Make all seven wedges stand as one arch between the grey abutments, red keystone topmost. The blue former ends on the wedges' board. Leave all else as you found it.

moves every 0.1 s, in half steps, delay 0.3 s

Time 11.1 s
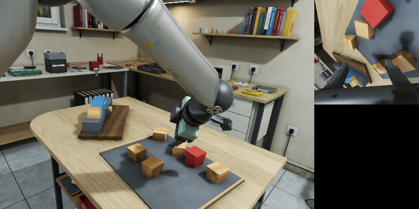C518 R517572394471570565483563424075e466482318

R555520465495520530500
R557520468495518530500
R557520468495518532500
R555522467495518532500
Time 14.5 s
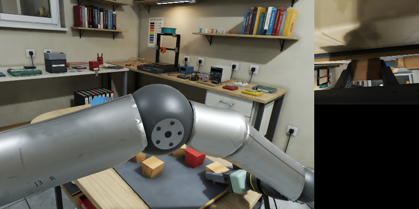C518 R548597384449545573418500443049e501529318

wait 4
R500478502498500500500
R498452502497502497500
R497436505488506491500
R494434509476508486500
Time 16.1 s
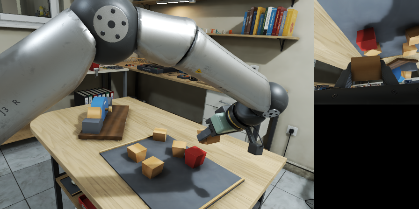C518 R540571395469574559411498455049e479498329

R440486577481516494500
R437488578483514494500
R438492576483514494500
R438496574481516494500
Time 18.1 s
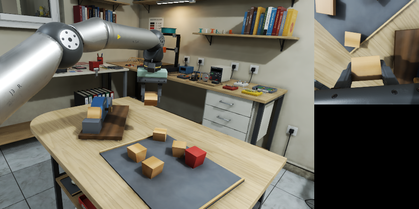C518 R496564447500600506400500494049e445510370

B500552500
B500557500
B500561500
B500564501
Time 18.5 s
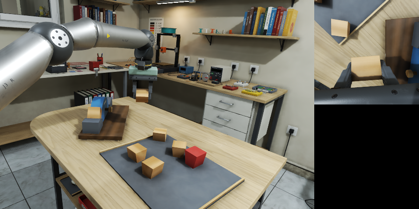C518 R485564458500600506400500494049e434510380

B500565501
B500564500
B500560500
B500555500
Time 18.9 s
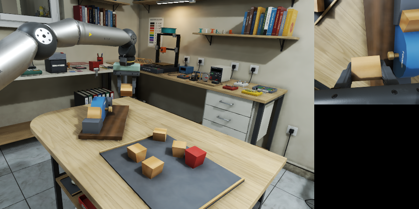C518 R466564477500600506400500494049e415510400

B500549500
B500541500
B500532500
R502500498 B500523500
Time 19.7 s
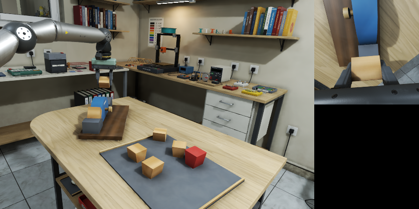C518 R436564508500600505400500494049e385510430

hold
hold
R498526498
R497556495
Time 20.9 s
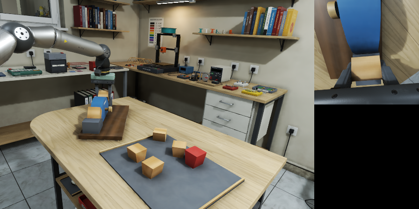C518 R435583506500600506400500494049e382510432

hold
R500502498500502500526
R500500498
hold
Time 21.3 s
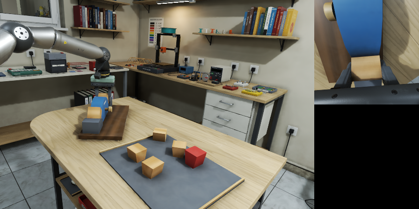C518 R435585506500600506400500494049e381509431

hold
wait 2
R500478498
R503452497
R507432485
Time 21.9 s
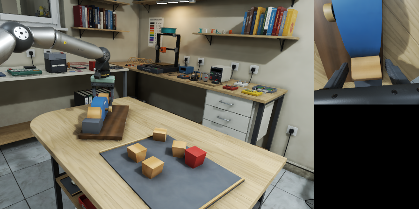C518 R435585505500600506400500494075e381509431

R513424470500498498500
R524428450505494497500
R536444432509490496500
R544464422512488491500
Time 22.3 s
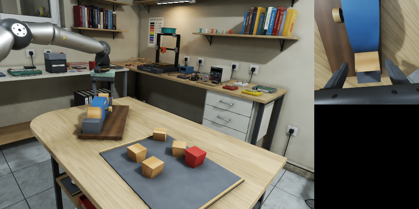C518 R436576504500600506400500495075e381506429

R546478414513484487500
R547490412510484484500
R551498411504484480500
R551504411501484480500
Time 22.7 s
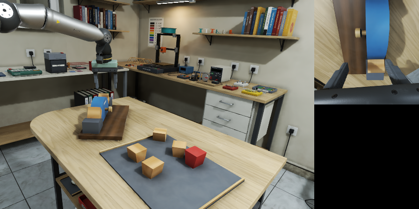C518 R443564490504599512401506488075e380491417

R551508409497486479500
R552512407493486478500
R550514407488486479500
R549516409484486482500
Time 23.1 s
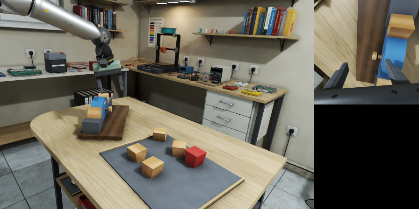C518 R454563470516597519405520476075e378480404

R549518409481486483500
R548522406481486485500
R548522406478488487500
R547524408476488490500
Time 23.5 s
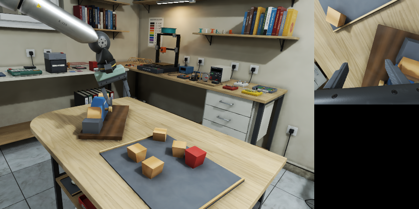C518 R466566449529595513413532463075e378476397

R547526408475488492500
R548526406474488496500
R546528408472488498500
R545528410472488498500
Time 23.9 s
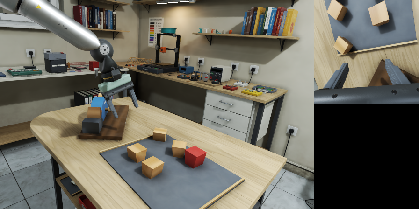C518 R476571429537593501421533449075e381476395

R545530410473490502500
R544530414472490504500
R538528424472490504500
R528526439474490506500
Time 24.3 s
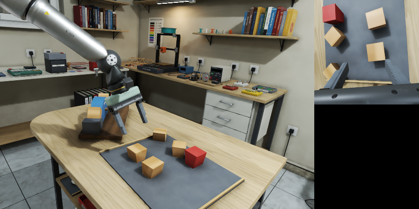C518 R486577410540591488426524437075e387479396

R522522458478492507500
R511514478
R503504495
hold
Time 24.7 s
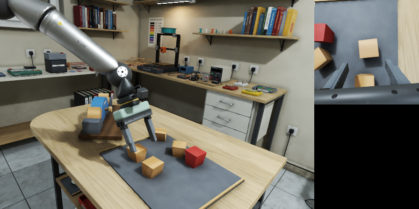C518 R495584391538588471432505427075e396485398

hold
R510518492
R520538484498502500500
R521546480
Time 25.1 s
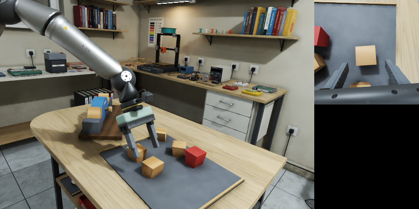C518 R497585388537587467433500426075e398487400

R518542484500500500491
R515532487
R510524492
R505514495
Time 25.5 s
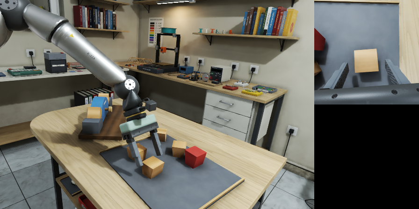C518 R500591386537586466432500426075e403492401

R503508497
hold
hold
R500500500500502500460
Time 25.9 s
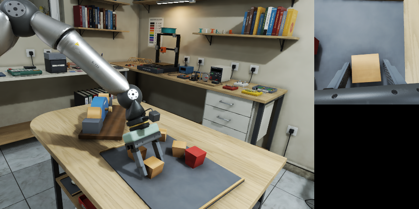C518 R503598383537587466432500426066e407495401

R500500500500502500460
R500500500500500500460
R500500498500498500490
R500500498500500500490
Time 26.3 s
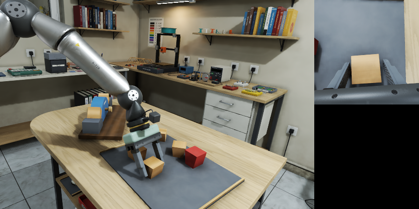C518 R503598383537587466432500427055e407495401

R500500500500500500490
hold
hold
hold
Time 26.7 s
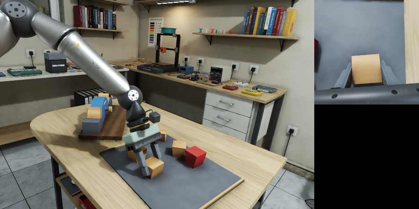C518 R503598382537587466432500427049e407495401

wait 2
R498476502
R494452507502502498500
R483434523513506495500
R470426540525508491500
R457426556531510491500
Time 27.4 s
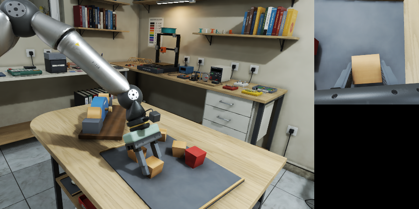C518 R503596383537586466432500426049e406494401

R450434569534512493500
R444444575533512497500
R437450578533512499500
R435454580533514501500
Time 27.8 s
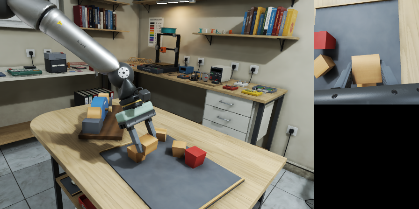C518 R496581391540589478429516432049e395483395

R435458580534514506500
R434464583532514511500
R432468585530514513500
R430472585527514516500
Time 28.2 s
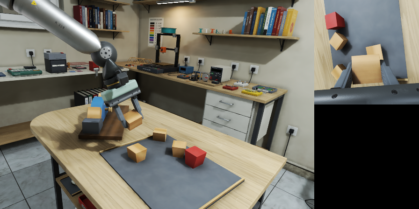C518 R483569408541591498423533446049e382473387

R428476582524514520500
R428482584519514523500
R425488586517514526500
R426496584512516527500
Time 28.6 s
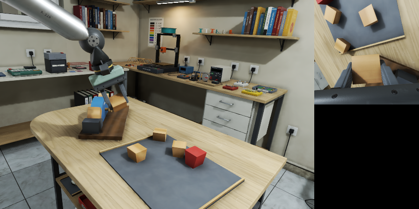C518 R467561427532593515414536463049e374469382

R428508580506516528500
R434524575500516527500
R445540563495518523500
R462546541492516519500
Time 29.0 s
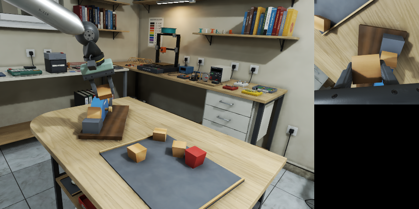C518 R452559444519595524406524476049e371469384

R481544518491514514500
R492528506494508509500
hold
hold
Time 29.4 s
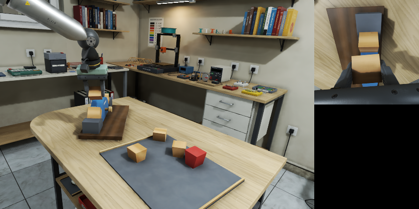C518 R438566459502598519401504491049e373474395

hold
hold
hold
R502514500
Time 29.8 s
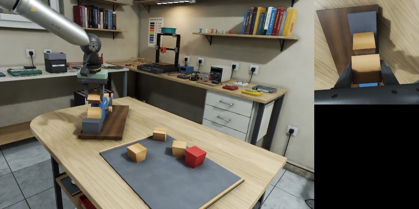C518 R437570460499599517400500494049e374476398

R504526501
R502528502500500498500
R500524502
R500516502
R500510500
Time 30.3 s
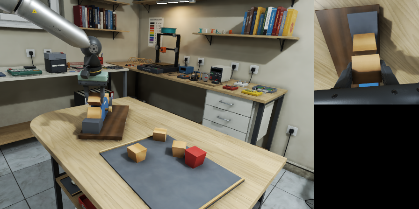C518 R438573460499599517400500494049e375476399

R500504500
R500502500500500500526
hold
R500500500
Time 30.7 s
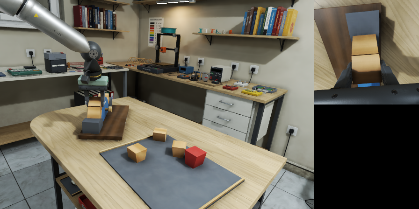C518 R438577461500599517400501494049e375477400

hold
hold
hold
R501476496
R504452491500502500500
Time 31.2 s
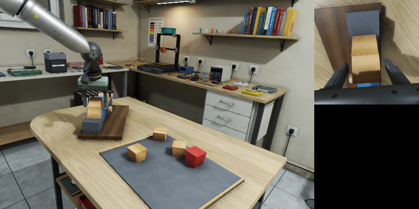C518 R438577461500599517400501494075e375477400

R514436476506508499500
R525436463510514500500
R540454441516520500500
R553482428519526498500
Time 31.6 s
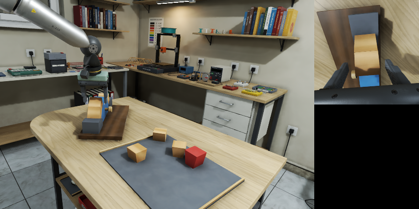C518 R438570459500598518400501496075e374476398

R559504419517530496500
R559518419515530495500
R559526419513530497500
R559532419511532498500
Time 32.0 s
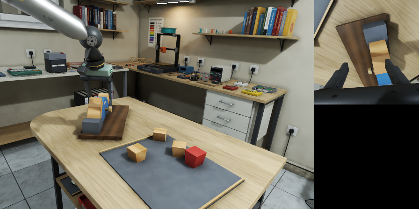C518 R448562445505595530401502513075e374471387

R559538419507530497500
R559542419505530497500
R559542421505530497500
R558544423505530497500
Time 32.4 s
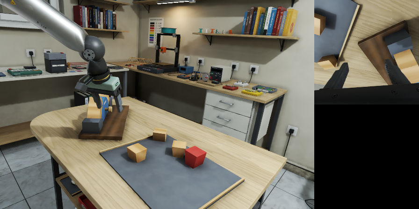C518 R462569427516592536407501537075e377470381

R555542428505530497500
R550540433507530497500
R541532446507528495500
R533526464505524495500
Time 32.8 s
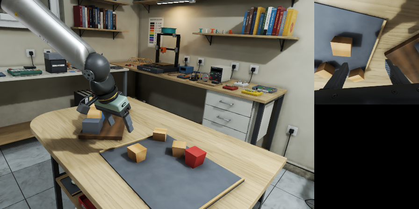C518 R475578410526590535418501557075e385472381

R516514483503514497500
R505504495
hold
R500500500
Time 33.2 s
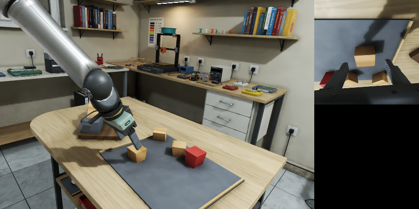C518 R483585399535588533431500572075e393475380

R502504500
R508520508
R514536518500502500500
R516544518
R515540516500500500491
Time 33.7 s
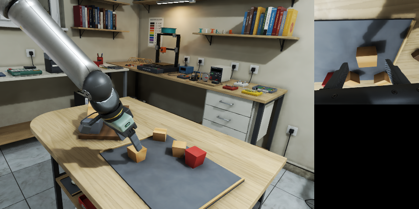C518 R484586399535588533431500573075e394476379

R511532513
R510524509
R507514506
R503508503
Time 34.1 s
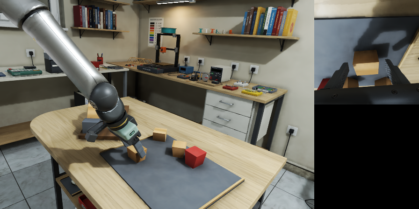C518 R487594403535588533432500573066e400480383

hold
hold
R500500500500500500460
R500500500500500500460
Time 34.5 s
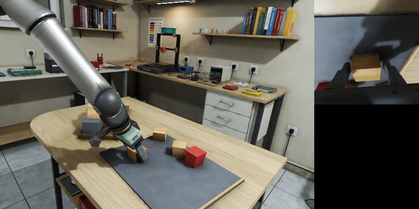C518 R488598404535588533432500573066e403483384

R500500500500500500460
R500500500500500500490
R500500500500500500490
R500500500500500500490
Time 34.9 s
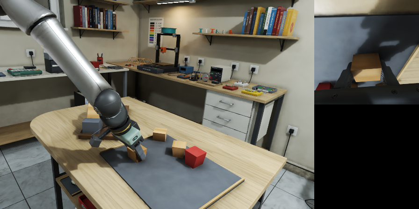C518 R489598404535588533432500573049e404483384

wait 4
R494480509
R489460522498500498500
R481448539491496496500
R474444553481492494500
R467442564476490490500
R463442572474488490500
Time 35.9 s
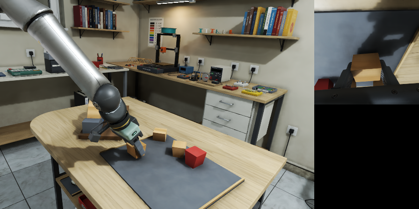C518 R487594406536587533432501573049e400481384

R463444574471486493500
R460446575470486495500
R460450575470488497500
R460452575471488500500
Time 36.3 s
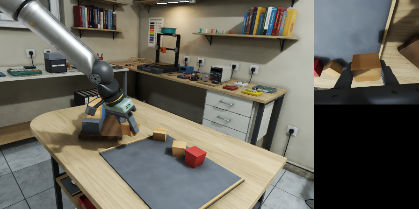C518 R480581420539590521427517566049e384477394

R460454579473486502500
R458454579472486504500
R458458579473486508500
R455462580475486511500
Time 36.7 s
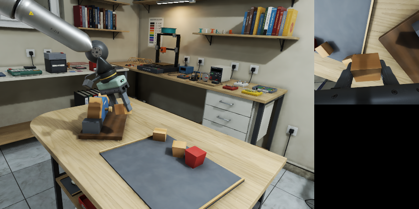C518 R472571435540591506422531554049e369480408

R455464580477486513500
R452466584478484516500
R452472585480484518500
R452478585483486519500
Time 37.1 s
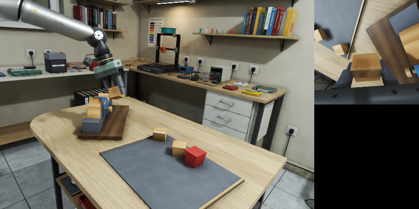C518 R461559454535593490414537536049e363487417

R451488587487484522500
R451496589491484523500
R451514589495484523500
R453534582497484524500
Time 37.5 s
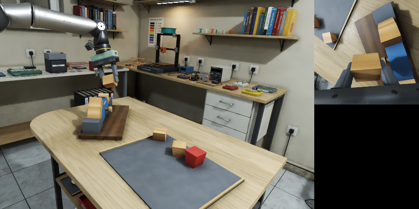C518 R450553474525594478407530520049e368497426

R463556563501484523500
R474570541505482522500
R484566523508484518500
R491554510509488514500
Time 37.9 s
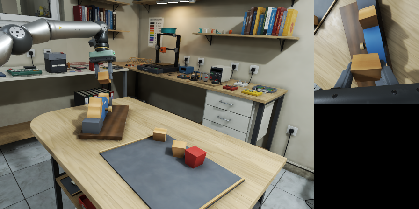C518 R439555493512596475401514507049e381514434

R498528502
R500508500502498500500
hold
hold
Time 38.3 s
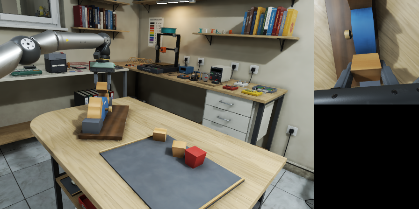C518 R435569499501598480400500495049e384520436

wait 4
R502498500
hold
R500500500
hold
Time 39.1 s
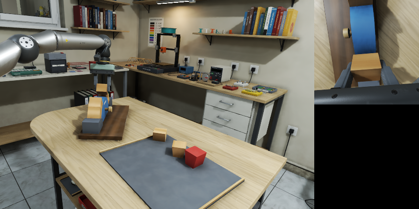C518 R435570499501598481400500494049e383519436

R500506498498500500500
R500516498496500501500
R500524498494500501500
R501524496494500499500
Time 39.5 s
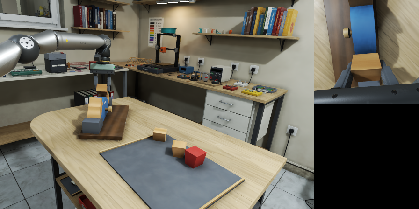C518 R435570499501598480400500494049e383519436

R501516496
R500510500
R500506500
hold
